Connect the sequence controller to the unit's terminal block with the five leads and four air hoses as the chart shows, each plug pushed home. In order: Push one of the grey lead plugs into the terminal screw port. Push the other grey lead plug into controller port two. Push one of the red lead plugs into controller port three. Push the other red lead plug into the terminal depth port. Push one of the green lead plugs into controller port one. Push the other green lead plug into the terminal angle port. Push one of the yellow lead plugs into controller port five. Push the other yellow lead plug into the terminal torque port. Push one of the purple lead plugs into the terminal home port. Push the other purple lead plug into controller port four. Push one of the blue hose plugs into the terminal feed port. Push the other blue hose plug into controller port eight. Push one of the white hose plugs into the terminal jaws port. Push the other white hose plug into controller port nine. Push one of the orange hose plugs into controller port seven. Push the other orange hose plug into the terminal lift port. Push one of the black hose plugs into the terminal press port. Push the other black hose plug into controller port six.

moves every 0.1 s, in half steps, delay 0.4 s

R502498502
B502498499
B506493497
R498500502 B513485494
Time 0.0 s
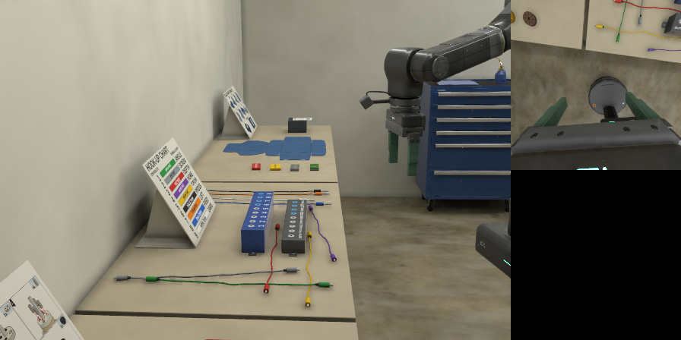C514 R582585579500600500488500599110e663495611

B520477492
B526469489
B531463486
R500500502 B535458484
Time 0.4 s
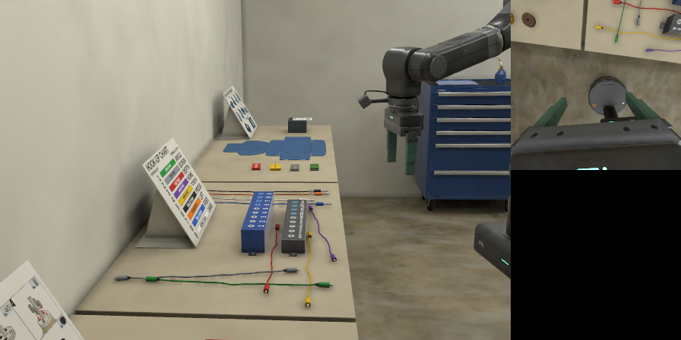C514 R581585581500600500488500599110e662495612

B538454482
B541450481
B544448480
B545446480
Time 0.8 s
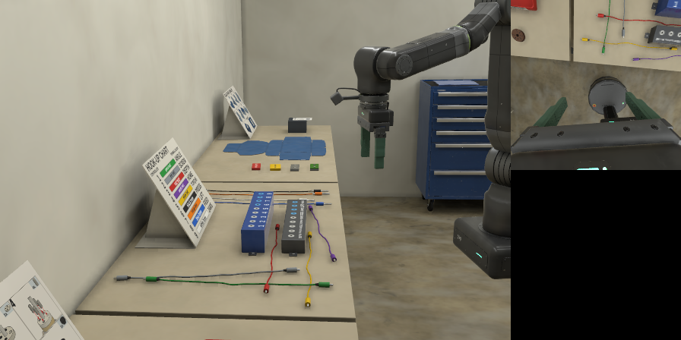C514 R566585598500600500492500600110e650495624

B545446480
B544448480
B542450481
B539453482
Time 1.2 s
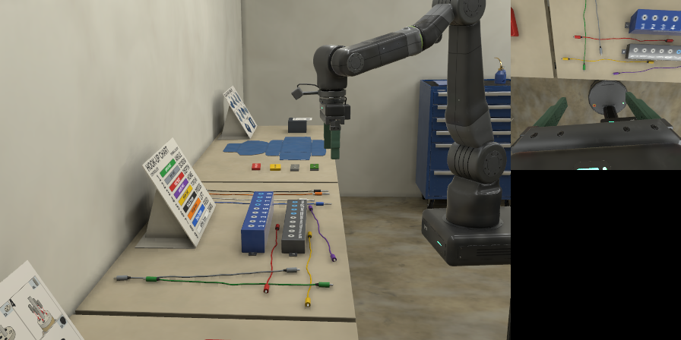C514 R547585622500600500497500600110e630495646

B535458484
B530464486
B525470489
B520477491
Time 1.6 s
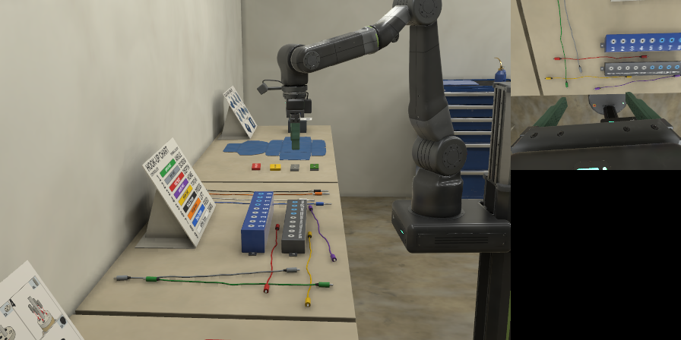C514 R523585654500600500503500600110e610495670

B514484494
B507492497
hold
hold
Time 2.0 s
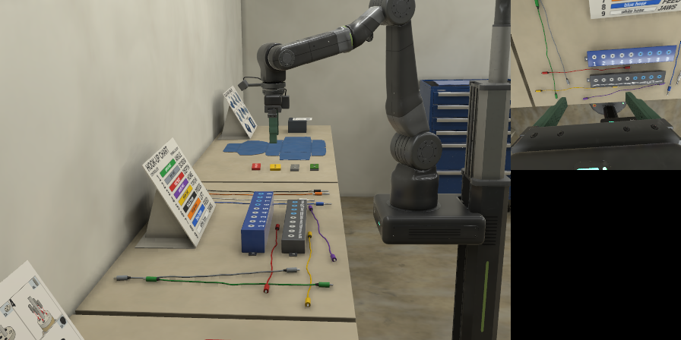C514 R511585675500600500507500600110e597495688

hold
hold
hold
hold
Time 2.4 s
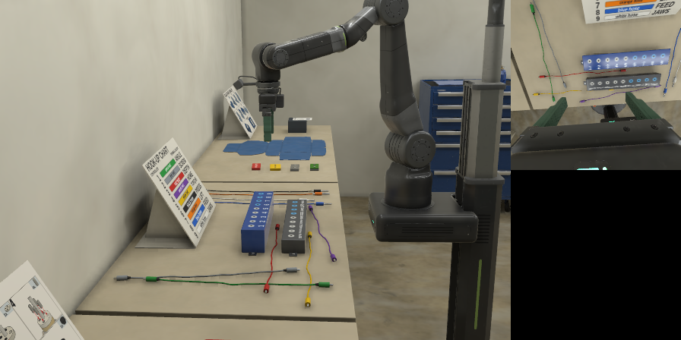C514 R508585679500600500508500600110e594495693

hold
R503504501
R503516501e500516500
R501532502e500534500
R500544500e500544500
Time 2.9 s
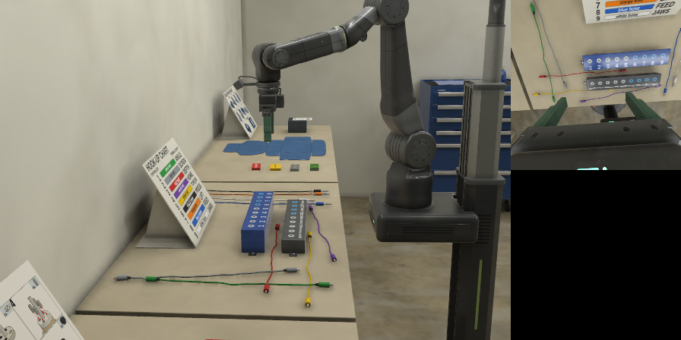C514 R508585678500600500508500600110e594495693

R502552499e497544499
R503548501e497542499
R503540501e500540500
R501538502e500540500
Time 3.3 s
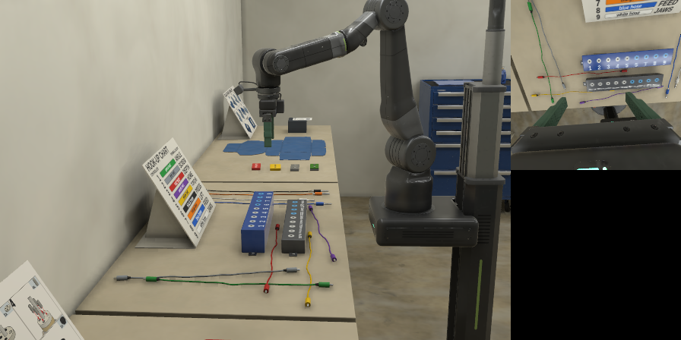C514 R508590679500600500508500600110e594498693

R503538501e500542500
R503542501e500542500
R502538499e502542499
R500526500e504540501
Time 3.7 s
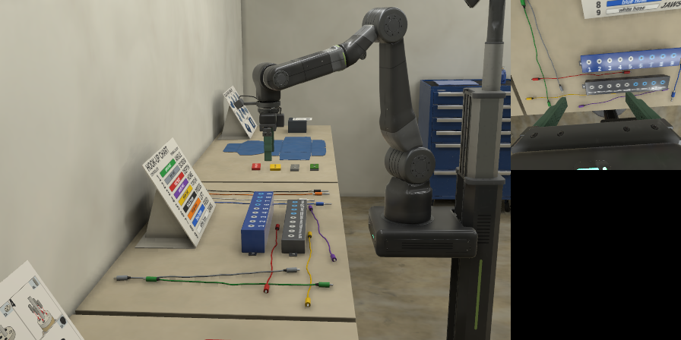C514 R508600678500600500508500600110e593507693

hold
R503500501
hold
hold
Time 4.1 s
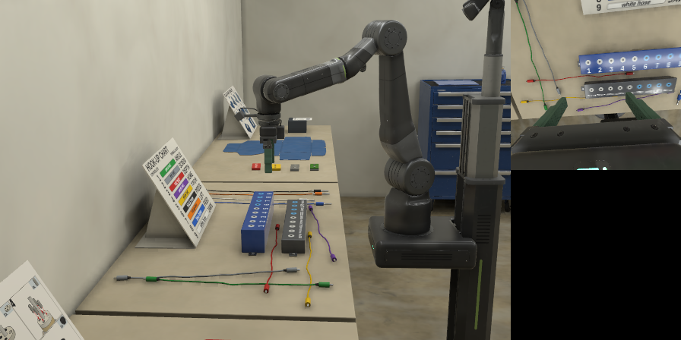C514 R508609678500600500508500600110e593516693

hold
E503503
E519517
E543538
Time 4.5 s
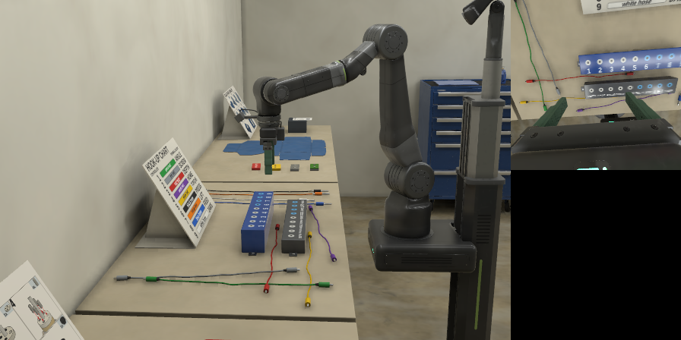C514 R508609678500600500508500600110e594519693

E560553
E558551
hold
hold
hold
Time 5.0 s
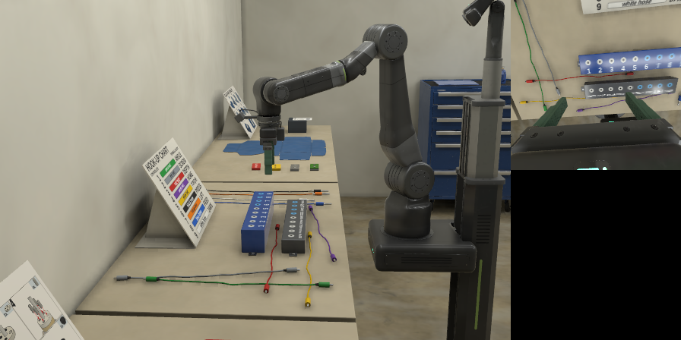C514 R508609678500600500508500600110e594519693

hold
hold
hold
hold
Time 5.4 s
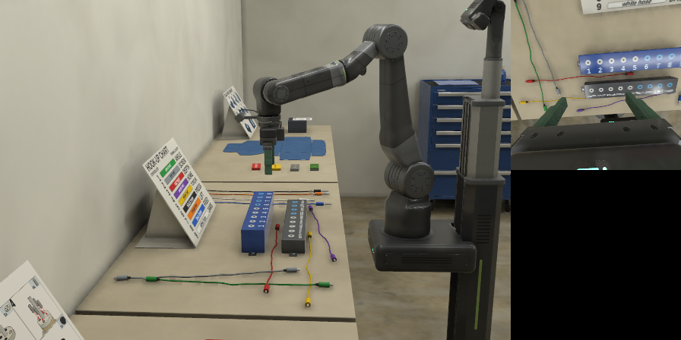C514 R508609678500600500508500600110e594519693

R501516484500498494460
R503536464501498486460
R503558442502496476460
R504568429501494466500
R503576419499494462460
R505578417499494460460
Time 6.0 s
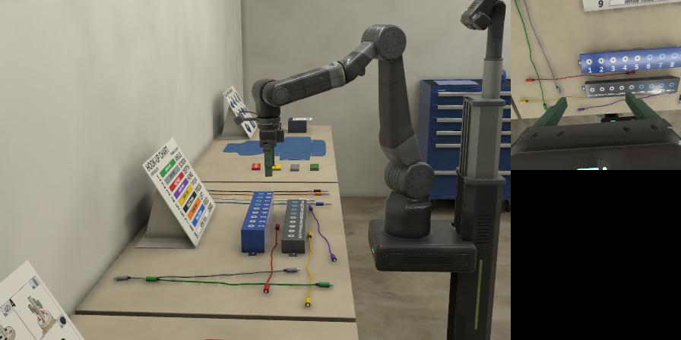C514 R508612676503600500507500600110e592519692

R507578417499492460479
R507576417499492462500
R509576419497494464500
R511578421497494464500
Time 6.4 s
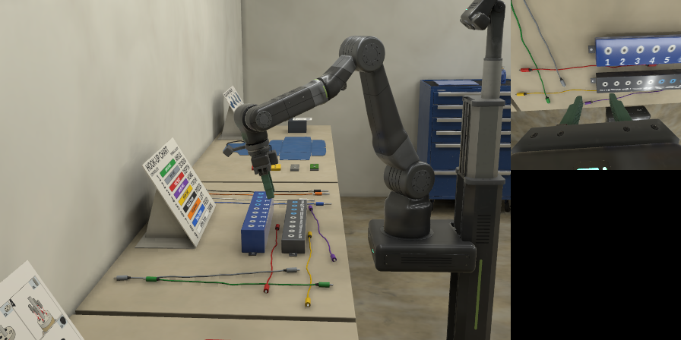C514 R509627660527596502503497600039e575526682

R512576425499494464500
R510572433499496468500
R514560453498498476500
R516546475497500486500
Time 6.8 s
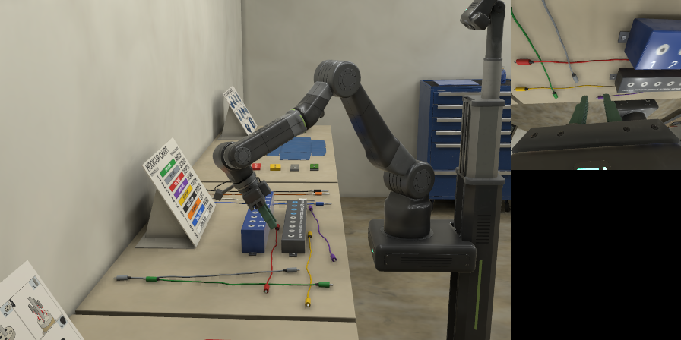C514 R510643643553585503497498600028e556542667

R511524491498500494500
hold
hold
hold
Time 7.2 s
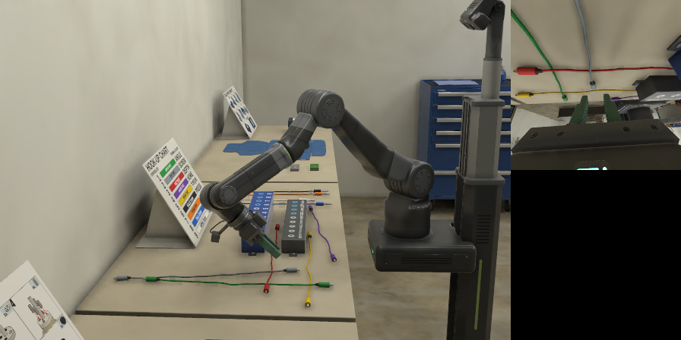C514 R513658630570571505493499600028e544561655

hold
hold
R502496504
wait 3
R520512502500496500500
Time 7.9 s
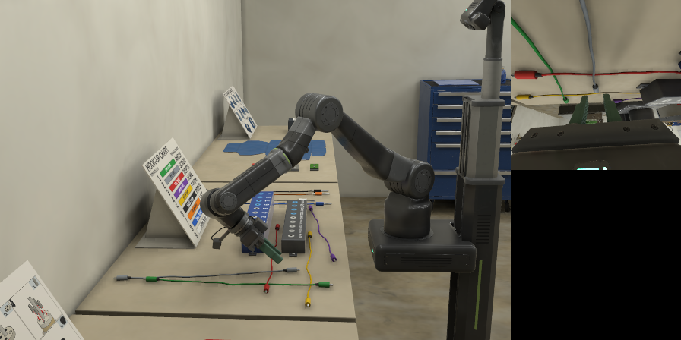C514 R513660629571571505493500600028e542563654

R536524503500494500500
R540528503500494502500
R532526503500496502500
R522526502
R512522503
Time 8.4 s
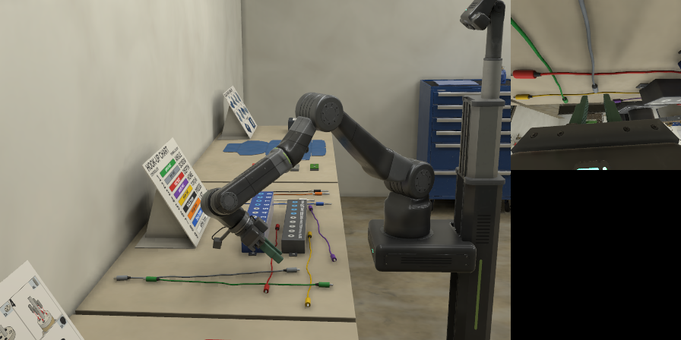C514 R515661630571571505492500600028e543563654

R506514501
R502504502
hold
R502498502498498500472
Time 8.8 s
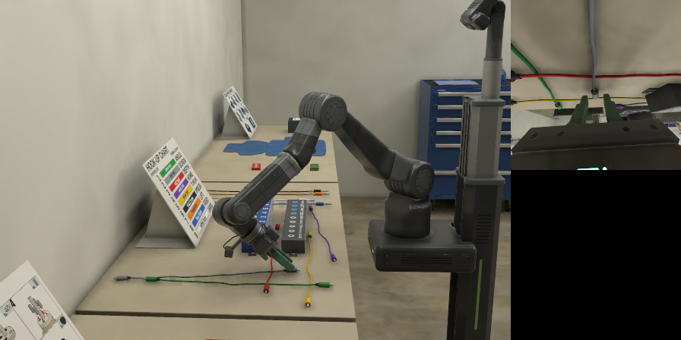C514 R521667630570571508489500599028e545562651

hold
R502498502500500500500
hold
hold
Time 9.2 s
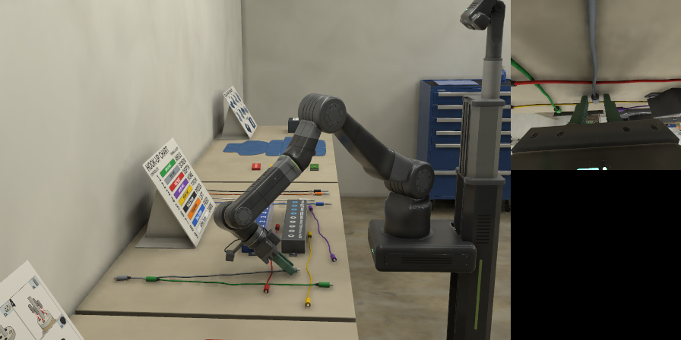C514 R522669630570571508489500599028e544563651

hold
hold
hold
R502472502
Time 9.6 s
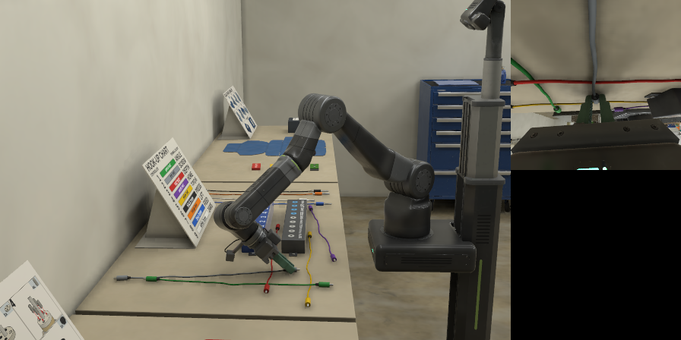C514 R522669630570571508489500599013e544563651

R505448508496498504500
R517436533479490514500
R529440558460482523500
R532452572445472533500
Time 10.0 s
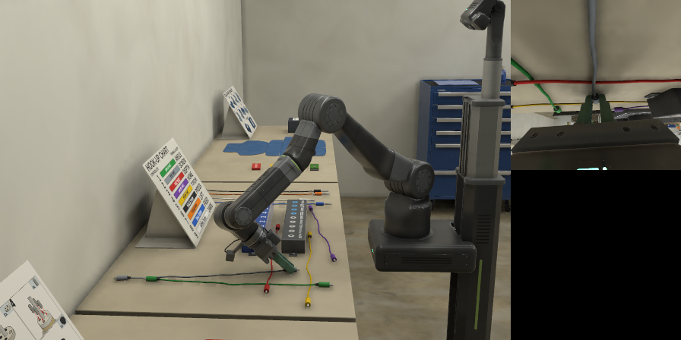C514 R522669630570571508489500599012e544563651

R530466572435464540500
R528476568434458548500
R530476568438458553500
R532476574447462559500
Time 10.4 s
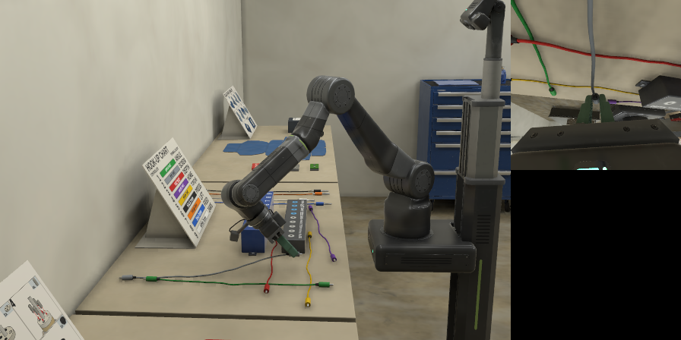C514 R525657636563578501482514597012e553549660

R533476584453468566500
R530478598464482573500
R523480608476498576500
R505486614490526571500
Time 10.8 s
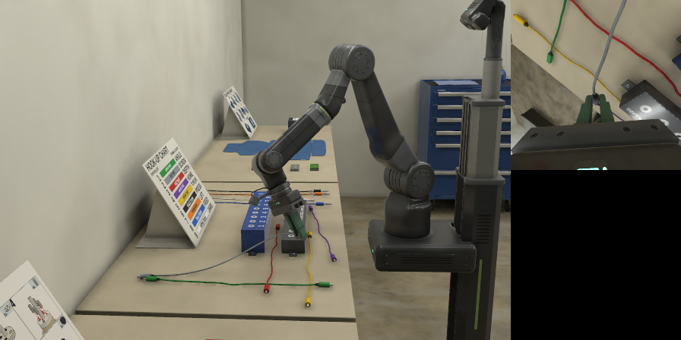C514 R531652651538589475447543573012e570530679

R490494617497552562500
R488502615500568548500
R493508611497572534500
R498514596494562523500
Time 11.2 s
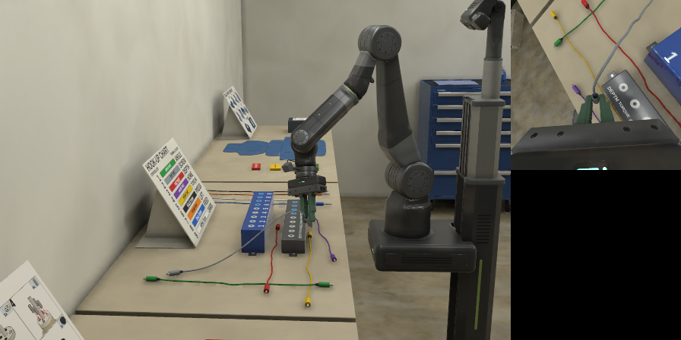C514 R537647671495588453419525553012e593519697

R498518576493546515500
R483518538495526508500
R464518505
R457516488
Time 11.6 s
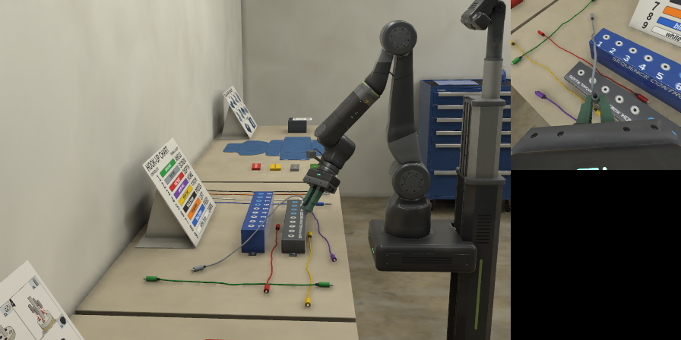C514 R535647695445576465446500584012e605517704

R461512485
R477506490
hold
hold
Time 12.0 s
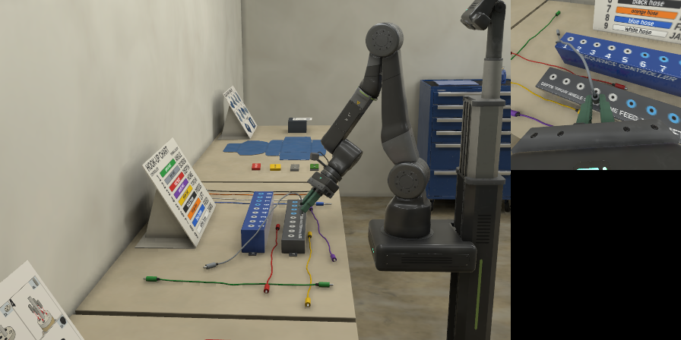C514 R532651705433571476467500594012e595519711

hold
hold
hold
hold
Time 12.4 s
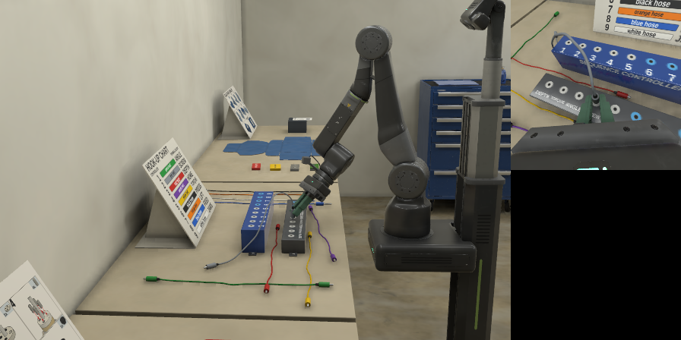C514 R526653703433571476466500594012e590520712

R500500498
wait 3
R500504500
R500508500
R500512500
R500514500
R500520498498500500500
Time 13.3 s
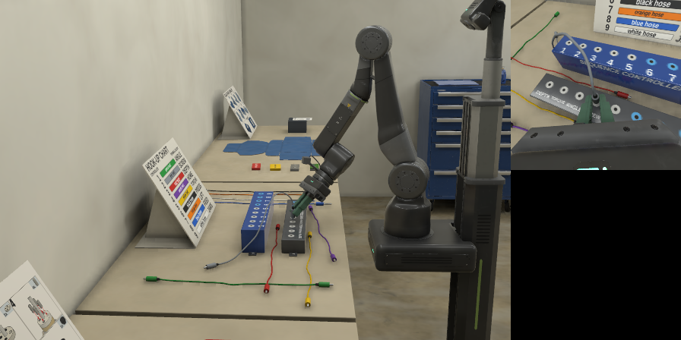C514 R526653702433571476466500594012e589520712

R500524498
R500522498
hold
R500506500
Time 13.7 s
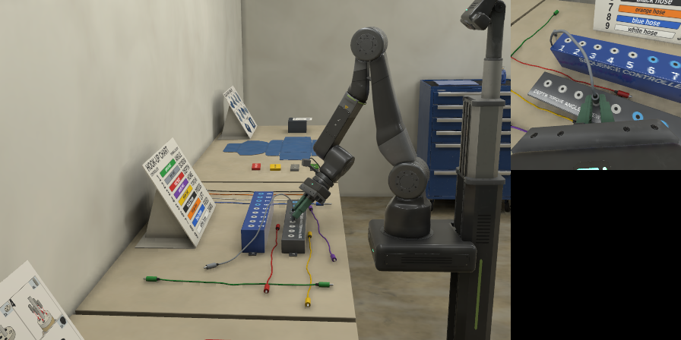C514 R526655702433571476466500594012e586521714

R500498500
R500496500502502498500
hold
hold
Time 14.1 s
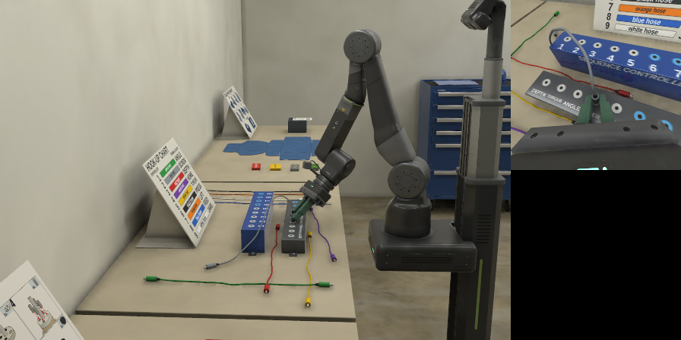C514 R526657702432569475466500594012e581523717

R500496500500500502515
R500496500500500502507
hold
hold
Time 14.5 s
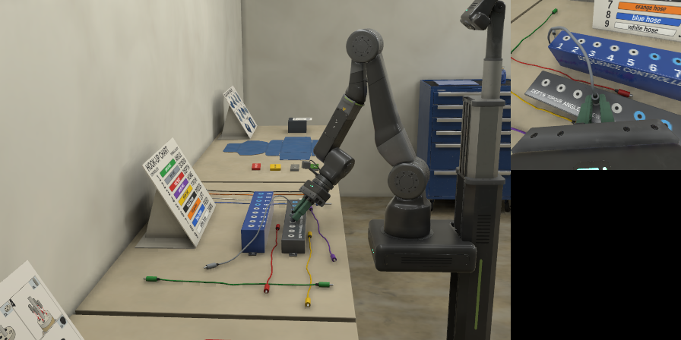C514 R526657702433571476467500594012e583522715

R506496500
R520486504
R535474509498500498500
R541466509492506495500
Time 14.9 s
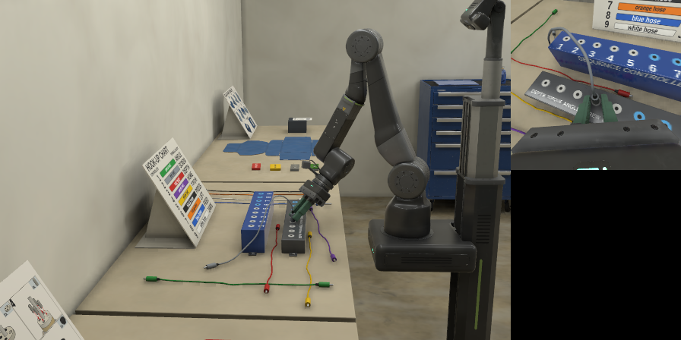C514 R526656702433570476467500594019e583522715

R536464501481516492500
R529472484469528485500
R521480468458536479508
R510488457454542476500
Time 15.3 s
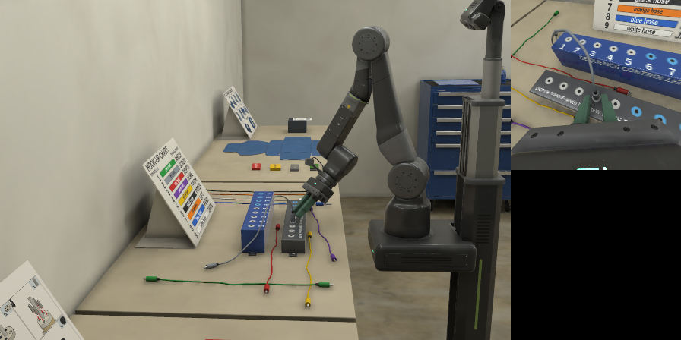C514 R529654703433570476467500594019e590520713

R502492450450544474500
R489494445450544472500
R481496443449542470500
R473496444451542468500
